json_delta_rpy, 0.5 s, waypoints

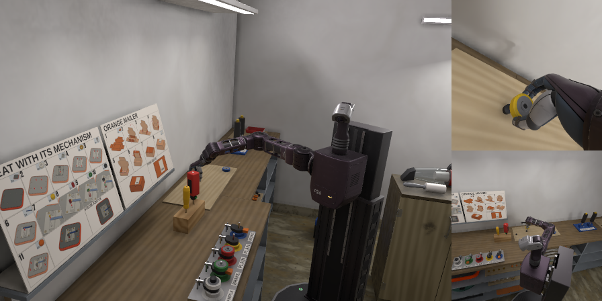R 332 -650 80, 0 -1 -100, 30 -95 1, 42, tips 13 10 104, 20 64 105, 5 65 105, -8 34 50, -18 33 44. Base. Camera 1326 761 817, -61 -72 -32, -77 64 4

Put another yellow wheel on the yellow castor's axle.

{"arm": {"position": {"x": 22.7, "y": 126.2, "z": 13.0}, "rotation": {"roll": 0.4, "pitch": 0.1, "yaw": 16.0}, "grip": 0.34, "thumb": {"thumb_x": 1.3, "thumb_y": 23.7, "thumb_z": -4.8}, "index": {"index_x": -1.2, "index_y": -11.4, "index_z": -1.9}, "middle": {"middle_x": -0.6, "middle_y": -13.6, "middle_z": -4.0}, "ring": {"ring_x": 0.0, "ring_y": 1.0, "ring_z": -2.0}, "little": {"little_x": 0.0, "little_y": 1.0, "little_z": -1.0}}, "base": {"forward": -0.2, "left": -0.2, "turn_left": 0.0}}
